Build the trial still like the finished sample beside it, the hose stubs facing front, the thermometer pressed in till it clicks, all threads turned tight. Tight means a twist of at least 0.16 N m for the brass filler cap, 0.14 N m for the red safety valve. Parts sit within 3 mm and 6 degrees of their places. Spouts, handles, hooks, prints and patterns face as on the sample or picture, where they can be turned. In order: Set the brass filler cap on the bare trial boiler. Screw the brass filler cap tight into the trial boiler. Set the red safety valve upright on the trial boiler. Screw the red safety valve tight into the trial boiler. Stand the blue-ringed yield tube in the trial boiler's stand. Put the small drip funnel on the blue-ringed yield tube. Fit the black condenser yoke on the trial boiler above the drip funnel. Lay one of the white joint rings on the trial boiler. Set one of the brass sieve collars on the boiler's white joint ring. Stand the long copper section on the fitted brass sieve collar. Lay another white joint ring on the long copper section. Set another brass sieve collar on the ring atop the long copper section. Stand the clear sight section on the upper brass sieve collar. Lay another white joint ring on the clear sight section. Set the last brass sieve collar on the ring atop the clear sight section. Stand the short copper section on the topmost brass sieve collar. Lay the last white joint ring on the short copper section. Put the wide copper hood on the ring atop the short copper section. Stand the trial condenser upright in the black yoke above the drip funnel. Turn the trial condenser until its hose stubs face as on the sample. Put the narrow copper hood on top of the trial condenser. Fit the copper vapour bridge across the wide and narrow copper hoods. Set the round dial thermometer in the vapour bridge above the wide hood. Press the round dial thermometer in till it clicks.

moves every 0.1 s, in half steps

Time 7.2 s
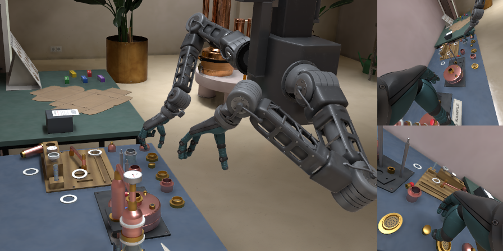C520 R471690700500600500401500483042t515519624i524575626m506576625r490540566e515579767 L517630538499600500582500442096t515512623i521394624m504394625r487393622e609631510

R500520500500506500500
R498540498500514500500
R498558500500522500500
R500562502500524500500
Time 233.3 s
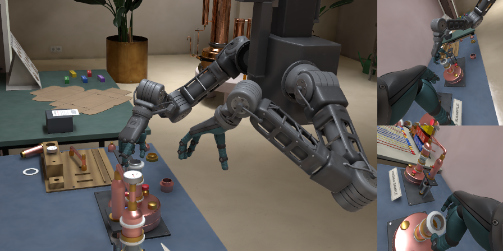C520 R464657591500600503448503414041t516508617i515585618m506543573r490540565e494645691 L517630538499600500582500442096t515512623i521394624m504394625r487393622e609631510

R502464498
R502478500
hold
R500496500
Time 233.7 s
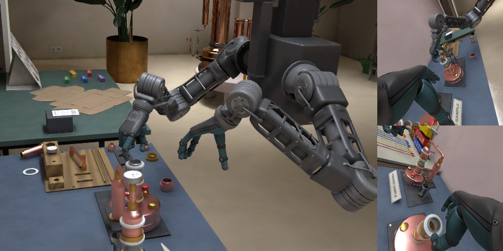C520 R464653591500600503448503414041t516508617i515585618m506543574r490540566e492643690 L517630538499600500582500442096t515512623i521394624m504394625r487393622e609631510

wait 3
Rt500497503i501504503m500500507
Rt502491506i504511506m499504526
Rt501485506i505513506m499529544
Rt497484503i506515502m499553541
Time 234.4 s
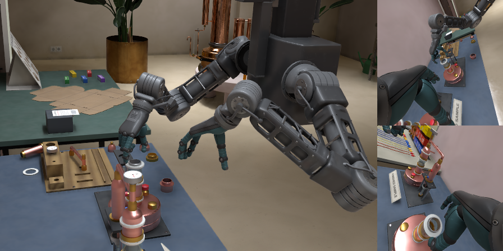C520 R464653591500600503448503414060t517499623i518597624m505549603r490540566e492643690 L517630538499600500582500442096t515512623i521394624m504394625r487393622e609631510

Rt499489500i506509500m501555522
Rt499495499m502533504
Ri502500500m501516500
hold
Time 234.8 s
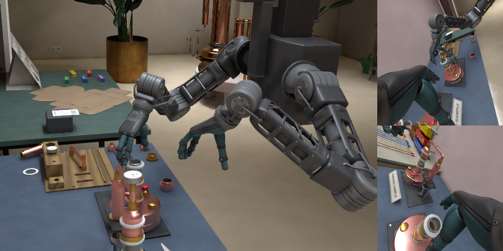C520 R464653591500600503448503414096t515488623i524606624m506603625r490540566e492643690 L517630538499600500582500442096t515512623i521394624m504394625r487393622e609631510

hold
hold
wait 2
R500494512500496500500t500516502i500486501m500489500
R499488526500492500500t500517502i500485501m500488500
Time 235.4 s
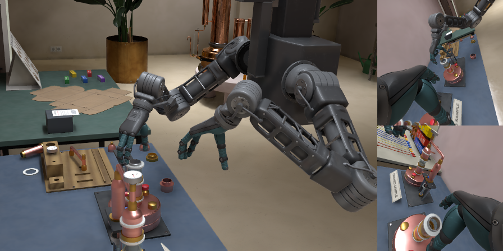C520 R464652592500600503450503413088t515496624i524597626m506600626r490540566e492643690 L517630538499600500582500442096t515512623i521394624m504394625r487393622e609631510

R498484554500488500500t500515501i500487500m500489500
R497484580500482500500t500504500i500496500m500489500
R496490600498476500500t500503500i500496500m500495500
R494502610498472498500m500495500
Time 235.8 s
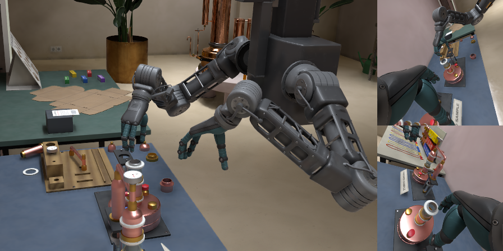C520 R463649609499600502462502407068t515506625i524588625m506589626r490540566e492643704 L517630538499600500582500442096t515512623i521394624m504394625r487393622e609632510

R494514612500472498500t500504500i500499500m500499500
R494522612500472500500t501513499i499495500m500495499r500500498
R494530610500472500500t500504500i500497500m500497500r499500500
R496536610500474498500t500497500i500501500m500499500r500500501
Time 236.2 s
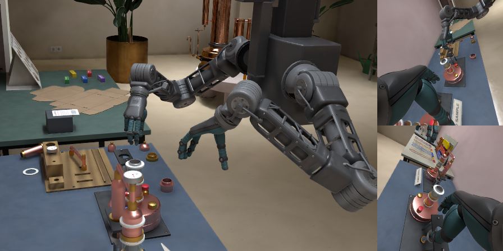C520 R462654632499600502482502402057t515513624i523584625m506585625r490540565e499642726 L517630538499600500582500442096t515512623i521394624m504394625r487393622e609632510

R498540606500474498500i500503500
R500544606500474498500i500502500
R500546606500472500500t500498500
R502548606500472500500
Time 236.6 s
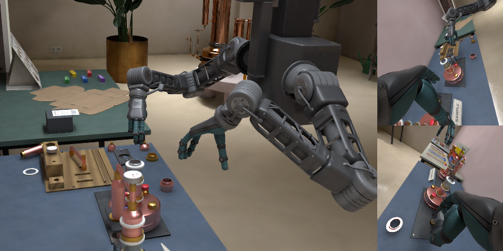C520 R462663654499600501501501400064t515508625i523587625m506586625r490540566e509637745 L517630538499600500582500442096t515512623i521394624m504394625r487393622e609632510

R506550604500474500500
R508550602500474500500
R510552602500474500500
R512552602500474500500
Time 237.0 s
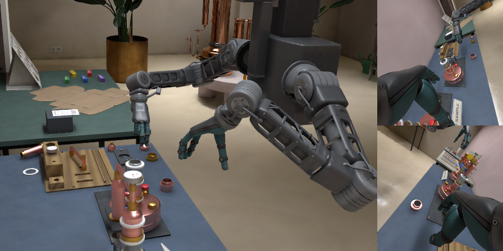C520 R464673675499600501519501402064t515507625i523587625m506586625r490540566e519629759 L517630538499600500582500442096t515512623i521394624m504394625r487393622e609632510

R512554602500476498500
R514556600500478498500
R514558598500478500500
R513560596500478500500
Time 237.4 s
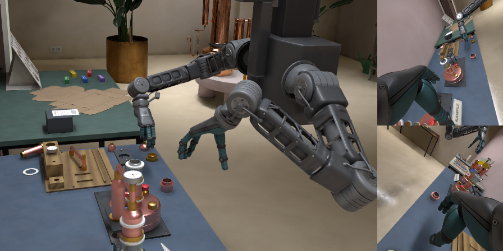C520 R467685695500600500535500406064t515507625i523587625m506586625r490540566e526622766 L517630538499600500582500442096t515512623i521394624m504394625r487393622e609632510

R511564596502480500500
R509566592502482500500
R509562586500484500500
R509556574500488500500
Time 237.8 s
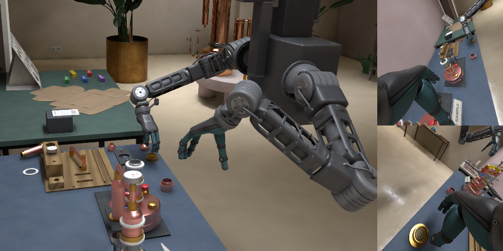C520 R469698714500600500546500411064t515507625i523587625m506586625r490540566e530621768 L517630538499600500582500442096t515512623i521394624m504394625r487393622e609632510

R504544554502492500500
R501528532502494500500
R501512514
R500504504
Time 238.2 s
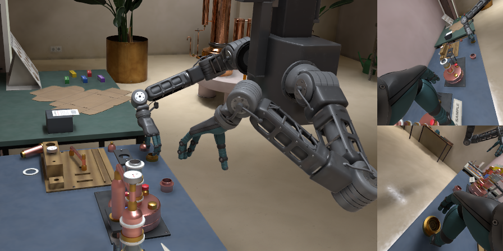C520 R470703720500600500549500413064t515507625i523587625m506586625r490540566e531622767 L517630538499600500582500442096t515512623i521394624m504394625r487393622e609631510

hold
hold
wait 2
R500508500
R500516500
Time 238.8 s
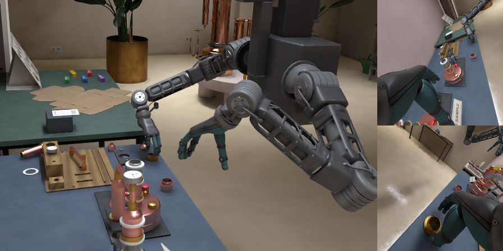C520 R469704720500600501549501413064t515507625i523587625m506586625r490540566e531623767 L517630538499600500582500442096t515512623i521394624m504394625r487393622e609631510

R502528500
R502536502500500502500
R500534500t500505500i500498500m500497500r500500499
R500524500t500502500i500497500m500498500r500500499
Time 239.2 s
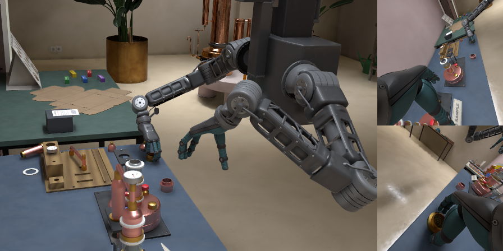C520 R470710720499600501549501413061t515509625i523586625m506585625r490540566e531627765 L517630538499600500582500442096t515512623i521394624m504394625r487393622e609631510

R500512500t500506500i500497500m500497500
Rt500499500i501500500m501500500r500500501
Rt500499500i501500500r500500501
Rt500504500i500495500m500495500
Rt500504500
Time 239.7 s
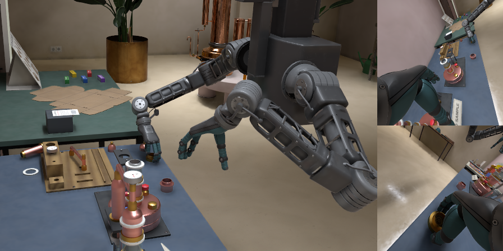C520 R470711720499600501549501413057t515511625i524583625m507583625r490540566e531628765 L517630538499600500582500442096t515512623i521394624m504394625r487393622e609631510

Rt500504500i500495500m500495500
Rt500504500i500495500m500498500
Rt500499500i500495500m500501500
Rt500503500i499499500m500498500
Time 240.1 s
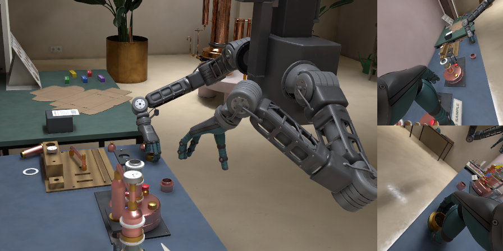C520 R470711720499600501549501413050t515513625i524578626m506579625r490540566e531628765 L517630538499600500582500442096t515512623i521394624m504394625r487393622e609631510

Rt501511499i499496500m500495499r500500497
Rt501518497i499494499m500491498
Rt501518497i499492499r500500497
Rt501518497i499490499m499490498r500500497
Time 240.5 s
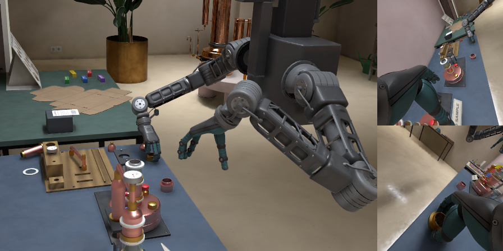C520 R470711720499600501549501413048t515516625i524578626m507578625r490540564e531628765 L517630538499600500582500442096t515512623i521394624m504394625r487393622e609631510

Rm499489498r500500497
Rr500500497
Rm500490498r500500497
R500494500
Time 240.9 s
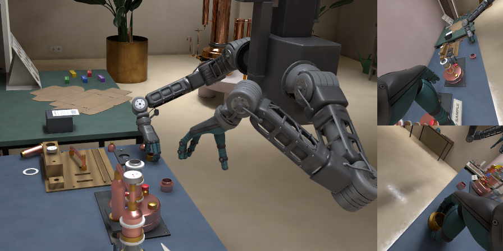C520 R470711720499600501549501413047t515515625i523577626m506577625r490540560e531628765 L517630538499600500582500442096t515512623i521394624m504394625r487393622e609631510

R500484500r500501497
R500472500
R500466500
R500470500t500518497r500501499
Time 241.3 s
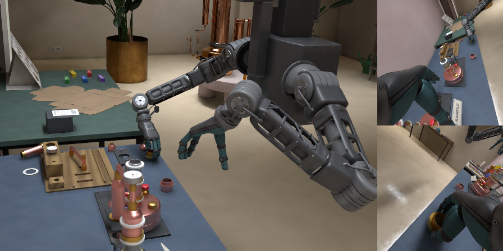C520 R470707720499600501549501413047t515515625i523577626m506577626r490541557e532625767 L517630538499600500582500442096t515512623i521394624m504394625r487393622e609631510

R498478500
R500488500
hold
hold
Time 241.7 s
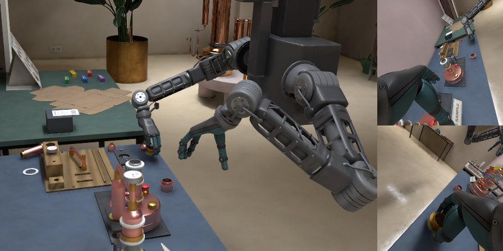C520 R470704720499600501549501413047t515515625i523577626m506578626r490542556e532623767 L517630538499600500582500442096t515512623i521394624m504394625r487393622e609631510

hold
R500494488
R499486474
R498474450
R497462430
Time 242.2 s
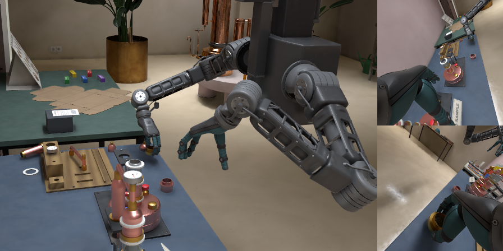C520 R470701715499600501549501413047t515515625i524577626m506578626r490542556e531623767 L517630538499600500582500442096t515512623i521394624m504394625r487393622e609631510

R499452412
R499448404
R500446400498500498500
R498446400
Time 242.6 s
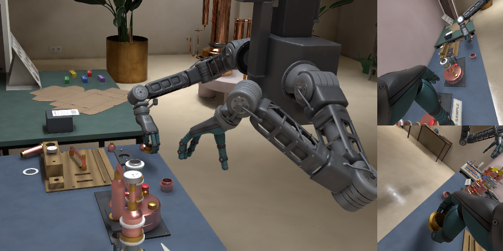C520 R469691696499600501549501413047t515515625i524577626m506578626r490542556e526626764 L517630538500600500582500442096t515512623i521394624m504394625r487393622e609631510

R498446400
R498446400
R498444400
R498444400
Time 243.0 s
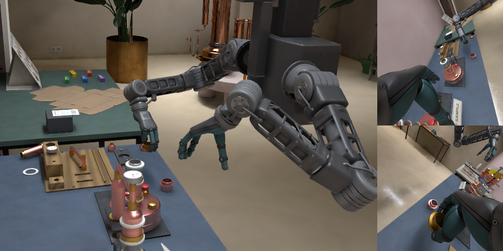C520 R469680675500600500549501413047t515515625i524577626m506578626r490542556e518633755 L517630538500600499582500442096t515512623i521394624m504394625r487393622e609631510

R496446400
R496446400
R494446400
R494446400
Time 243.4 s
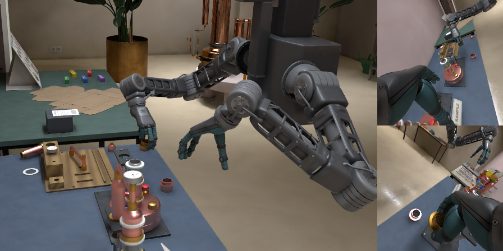C520 R468669655500600500549500413047t515515625i524577626m506578626r490542556e508640741 L517630538500600499582500442096t515512623i521394624m504394625r487393622e609631510

R496448400498500498500
R496450398
R494452398
R494454396
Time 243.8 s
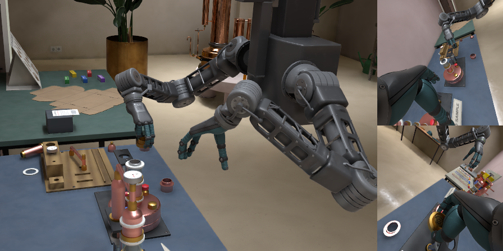C520 R467659634501600500549499413047t515515625i524577626m506578626r490542556e497642723 L517630538500600499582500442096t515512623i521394624m504394625r487393622e609631510

R494458396
R496460394
R494466392500500500500
R492470392
